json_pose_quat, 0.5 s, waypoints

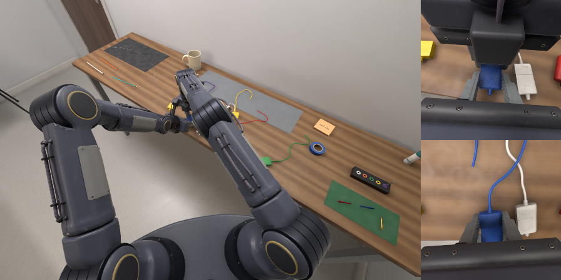R 656 -20 34, -2 -2 -100, -63 -78 3, 38. L 626 4 38, 56 -46 -69, -63 -78 0, 38. Camera 46 -11 710, 56 -9 -82, -16 -99 0
{"right": {"position": [0.656, -0.020, 0.034], "rotation": [0.014, 0.943, -0.334, -0.007], "gripper": 0.038}, "left": {"position": [0.626, 0.004, 0.038], "rotation": [0.133, 0.868, -0.307, 0.369], "gripper": 0.038}}

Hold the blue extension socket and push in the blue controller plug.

{"right": {"position": [0.656, -0.020, 0.026], "rotation": [0.015, 0.943, -0.334, -0.006], "gripper": 0.027}, "left": {"position": [0.625, 0.004, 0.029], "rotation": [0.132, 0.868, -0.307, 0.367], "gripper": 0.027}}
